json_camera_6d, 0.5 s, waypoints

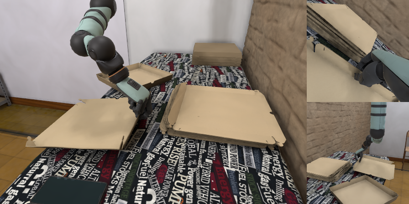R -53 42 641, -9 86 50, 97 19 -14, 0, tips 14 48 122, 22 59 123, 5 59 123, -12 43 56, -28 40 51. Base. Camera 392, -3 -88 -48
{"arm": {"position": [-0.053, 0.042, 0.641], "rotation": [0.218, -0.473, 0.853, 0.972, 0.188, -0.144], "gripper": 0.000, "thumb": [0.014, 0.048, 0.122], "index": [0.022, 0.059, 0.123], "middle": [0.005, 0.059, 0.123], "ring": [-0.012, 0.043, 0.056], "little": [-0.028, 0.040, 0.051]}, "base": [0.000, 0.000, 0.000]}

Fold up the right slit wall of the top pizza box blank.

{"arm": {"position": [-0.017, 0.076, 0.651], "rotation": [0.215, -0.474, 0.854, 0.949, -0.105, -0.297], "gripper": 0.000, "thumb": [0.020, 0.077, 0.104], "index": [0.021, 0.042, 0.116], "middle": [0.005, 0.044, 0.114], "ring": [-0.012, 0.043, 0.056], "little": [-0.028, 0.040, 0.051]}, "base": [0.000, 0.000, 0.000]}
